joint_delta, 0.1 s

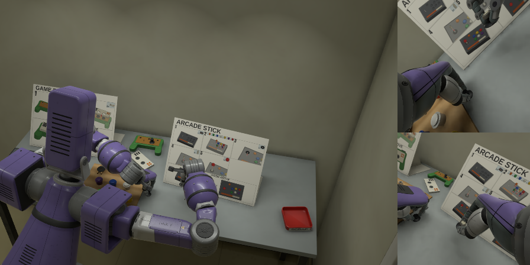R joints 113 81 -73 121 -93 57 -154, 484 -246 113, -7 20 -98, 94 33 0, 1, tips 16 34 124, 16 55 125, 7 45 63, -10 43 56. L joints 120 3 -97 112 48 -100 105, 438 -102 26, 0 8 -100, -100 3 0, 4, tips 15 -33 124, 16 -60 125, 6 -44 73, -10 -41 65. Torso joints 294. Base. Camera -601 -822 1400, 70 33 -64, 46 -89 4

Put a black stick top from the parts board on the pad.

R500500500500500500500499t501512496i502488495m500500500r500499500 L500500500500500500500497t502486495i502513495m500500497r500500497
